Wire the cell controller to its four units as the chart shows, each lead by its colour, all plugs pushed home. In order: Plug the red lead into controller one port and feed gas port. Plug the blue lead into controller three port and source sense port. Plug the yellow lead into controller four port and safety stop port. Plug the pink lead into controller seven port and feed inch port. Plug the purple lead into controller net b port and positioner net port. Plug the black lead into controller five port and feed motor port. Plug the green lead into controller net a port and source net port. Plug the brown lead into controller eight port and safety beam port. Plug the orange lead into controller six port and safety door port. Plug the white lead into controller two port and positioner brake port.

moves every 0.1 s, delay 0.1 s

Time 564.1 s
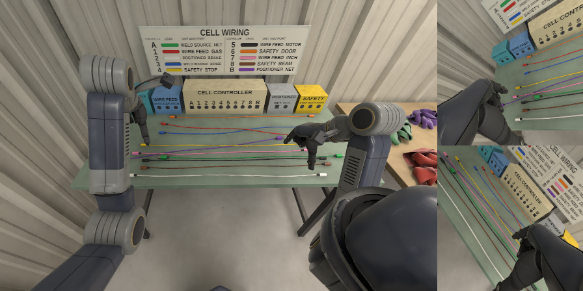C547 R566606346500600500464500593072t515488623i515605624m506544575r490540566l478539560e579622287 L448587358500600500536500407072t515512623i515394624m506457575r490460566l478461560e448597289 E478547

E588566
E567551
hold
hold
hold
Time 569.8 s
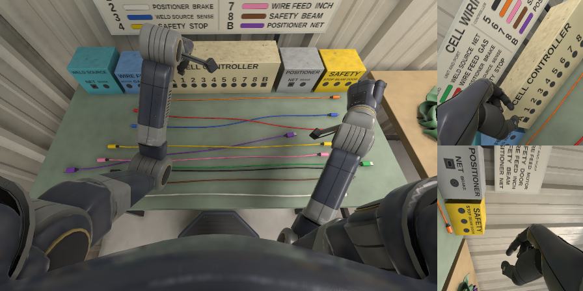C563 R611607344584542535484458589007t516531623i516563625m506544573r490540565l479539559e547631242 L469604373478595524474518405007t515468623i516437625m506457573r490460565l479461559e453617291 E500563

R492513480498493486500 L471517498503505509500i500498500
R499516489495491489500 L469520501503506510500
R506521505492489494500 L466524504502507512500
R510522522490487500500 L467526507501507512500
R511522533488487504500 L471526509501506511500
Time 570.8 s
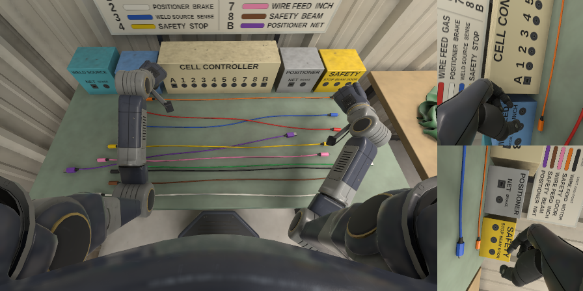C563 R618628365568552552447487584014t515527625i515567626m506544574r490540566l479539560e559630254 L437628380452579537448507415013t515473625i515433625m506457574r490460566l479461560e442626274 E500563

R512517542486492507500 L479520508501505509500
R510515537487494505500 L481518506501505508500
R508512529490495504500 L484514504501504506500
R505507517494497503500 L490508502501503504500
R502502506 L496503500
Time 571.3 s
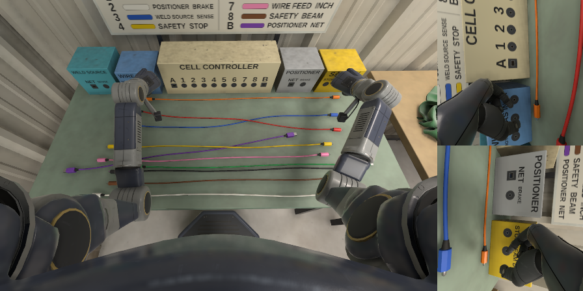C563 R623638385556570545438499578014t515527625i515567626m506544574r490540566l479539560e577620276 L426638384444571542440500420013t515473625i515433625m506457574r490460566l479461560e440627271 E500563

hold
hold
hold
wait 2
R499499498 L499498499
hold
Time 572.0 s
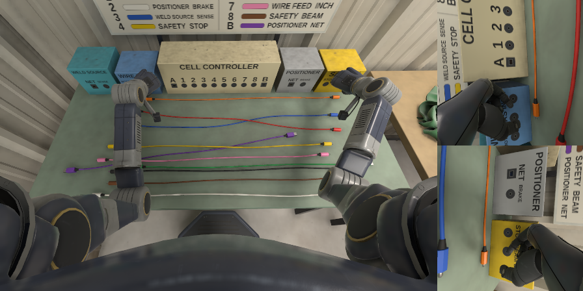C563 R623638386555571544438500578014t515527625i515567626m506544574r490540566l479539560e579618279 L426638384444571543439500421013t515473625i515433625m506457574r490460566l479461560e440627271 E500563

hold
hold
R500514500 L500514499
R501528501 L501528499
R500528501 L501529499
R500521500500500500500 L500523500
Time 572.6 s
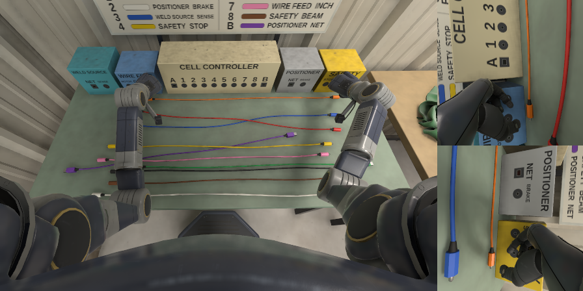C563 R624645386555571544438500578014t515527625i515567626m506544574r490540566l479539560e578619278 L426644384444571543439500421013t515473625i515433625m506457574r490460566l479461560e440628269 E500563

R499514499500502500500 L500515499500498500500
R499507499500505500500 L500508498500495500500
R499503498500507500500 L500503499500493500500
R499500498500507500500 L500500499500493500500
R499499499500508500500 L500499499500493500500
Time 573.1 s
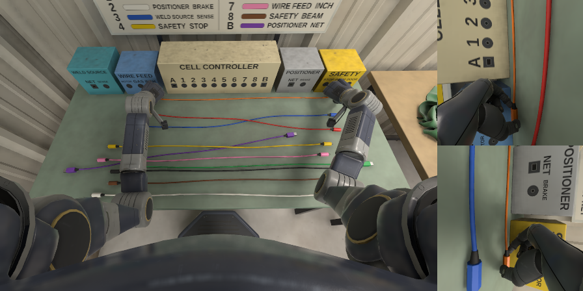C563 R624652386558571540443500582014t515527625i515567626m506544574r490540566l479539560e576620277 L426652384441571539444500417013t515473625i515433625m506457574r490460566l479461560e441628268 E500563

R499499499500508500500 L500500499500492500500
R499499499500507499500 L500500498500492500500
R499499499500507499500 L500499498500492500500
R499499498500508500500 L500499499501492500500
R499498498500508500500 L500499499501492500500
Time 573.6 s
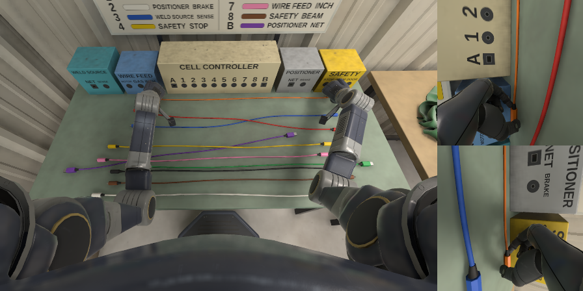C563 R624652386563571532455500589014t515527625i515567626m506544574r490540566l479539560e573621278 L426652383436571530457500410013t515473625i515433625m506457574r490460566l479461560e443628269 E500563

R499498499500509500500 L500499499500492500500
R499499499500509500500 L500499499500491500500
R499499499500510500500 L500499499500490500500
R499499498500511499500 L500499498500489500500
R499498498500511499500 L500499498500489500500
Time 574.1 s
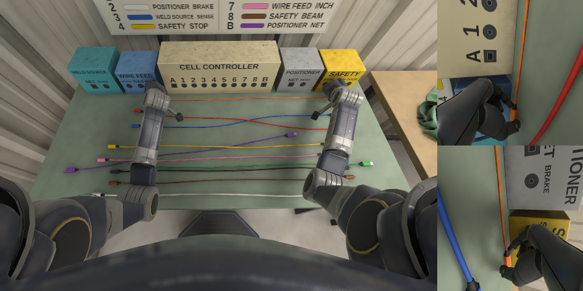C563 R624652385567571520471500596014t515527625i515567626m506544574r490540566l479539560e569621279 L426652383432571519473500404013t515473625i515433625m506457574r490460566l479461560e445627272 E500563

R499499498500511500500 L500500498500489500500
R499499499500511500500 L500499499500489500500
R499499499500510500500 L500499499500490500500
R499501501500507500500 L500501501500493500500
R499502502500504500500 L500503502500496500500
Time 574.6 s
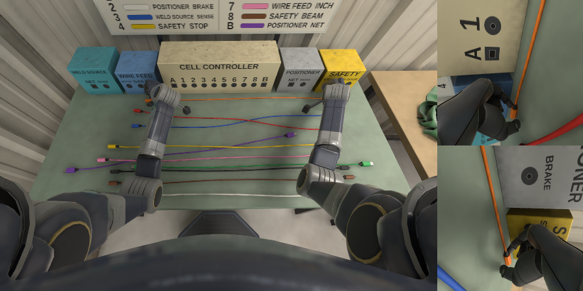C563 R624652384570571506492500600014t515527625i515567626m506544574r490540566l479539560e565621283 L426652382430571505494500400013t515473625i515433625m506457574r490460566l479461560e447625277 E500563

R499501501
hold
R500501499500500500500
Rt500506500i500496500 Lt500495500i500503500
Ri500495500 Lt500494500i500504500
Rt500506500i500495500 Lt500494500i500504500
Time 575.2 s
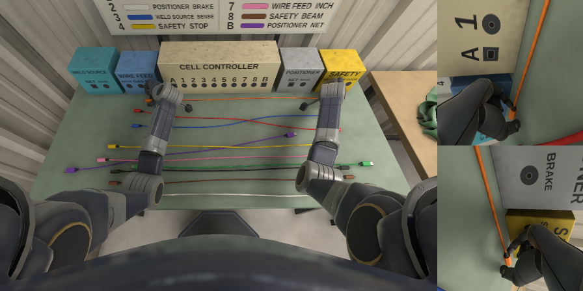C563 R624652385570571503496500600012t515527625i515566626m506544574r490540566l479539560e565620284 L427653383430571502497500400012t515472625i515434625m506457574r490460566l479461560e448624279 E500563

Rt501505500i501494500 Lt500495500i500505500
Rt501505500i501493500 Lt500495500i500505500
Rt500505500i501493500 Lt500495500i500505500
Rt500503499i501495498 Lt500497499i500503499
Rt501508497i502490496m500500498r500500498l500500499 Lt501492497i501508497m500500498r500500498l500500498
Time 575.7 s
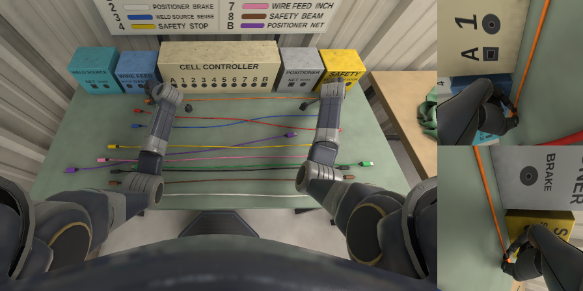C563 R624652385571571503496500600003t515534625i515561627m506544574r490540566l479539560e565620284 L427653383430571502497500400003t515465625i515439626m506457574r490460566l479461560e448624279 E500563

Rt502513495i503485494m500500497r500500497l501500497 L499500500t501487495i502513495m500500497r500500497l501500497
Rt502515495m500500497 Lt502486495m500500497
Ri502485495m500500497r500500497l501501497 Lt502486495i502513496m500500497r500500497l501499497
Rm500500497r500500497l501500497 Lm500500497r500500497
Rm500500497l500500498 Lm500500497l500500498
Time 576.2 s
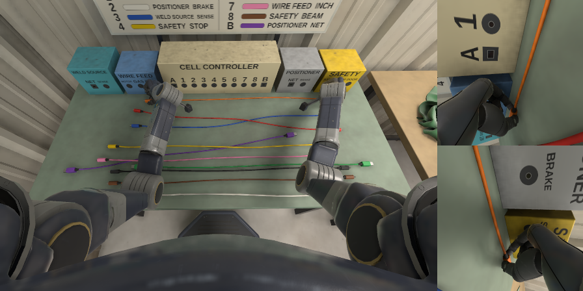C563 R624652385571571503496500600002t515535624i516560626m506544571r490540563l479539557e565620284 L426653383430571502497500400001t515465624i516440625m506456571r490460563l479461557e448624279 E500563

Rm500500497r500500497l500500498 Lm500500497r500500497l500500498
hold
R499499497m500500497r500501497l500501498 L500497498m500500497r500499497l500499498
R498488493 L498486494
R496474488t501512496i502488496m500500497r500501498l500501498 L495474489500499500500m500500497r500499498l500499498
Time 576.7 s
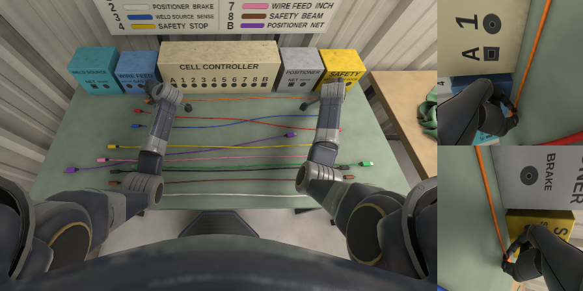C563 R623652384570571503496500600002t515535624i516559626m506544566r490540558l478540553e565620284 L426652382429571502497500400001t515464624i516440625m506456566r490460558l478460553e448624279 E500563

R493465483500501499500t501508498i501492498m500500497r500501498 L492467483
R490466479t501507498i501493498m500500499r500502499l500501499 L489467479501499500500
R486472472t501509497i501491497 L486474473501499501500m500499498r500499499l500499499
R483480465500501500500t501510497i502489497m500501500 L482482466
R480487461t501512496i502488496r499501499 L479488461500499500500
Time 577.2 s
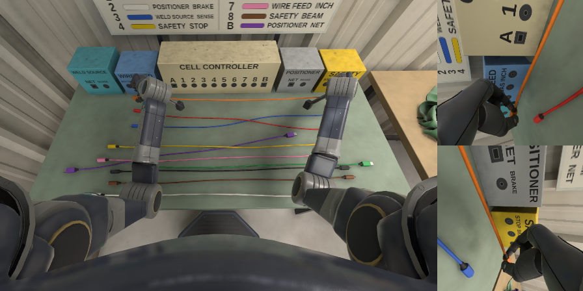C563 R618636373571570503496500600003t515535624i516559626m506544564r490542557l478542551e562624278 L421636371429570502498501400002t515464624i516440625m506455563r490459556l478458551e447626274 E500563

R479490459500501499500t501513496i502487496 L479491459501498500500r499498499
R478493458500502499500t501515495i502486495m500500499 L478494458
R478495457 L478496457500499501500
R478497456 L477496456
R477498455500502500500 L477497456
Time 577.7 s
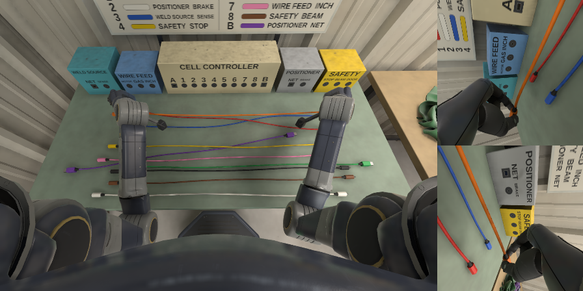C563 R606632350572570502498499600002t515535624i516559626m506545563r490543556l478542551e555630260 L409632348429570502500503400002t515464624i516440625m506455562r490457556l478458551e446631255 E500563

R477498454 L477498455501499501500
R476499454499501499500 L477499455
R476500454499501499500 L476499455
R477500454500502500500 L476500455500499500500
R477500455500502500500 L477500455
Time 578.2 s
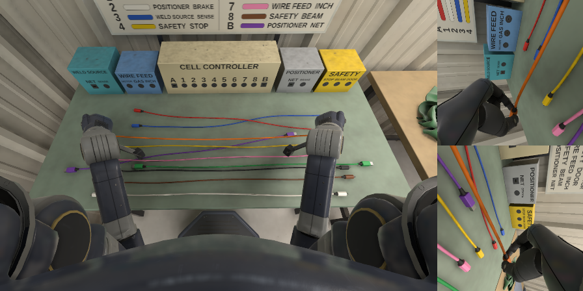C563 R593631326572569500500499600002t515535624i516559626m506545563r490543556l478542551e548630234 L396631324428569502501504400002t515464624i516440625m506455562r490457556l478458551e449629233 E500563

R477501456 L478501456500499501500
R478502456 L478502457
R478503457500501500500 L478503457
R478506458 L479505458
R480509461 L480509461
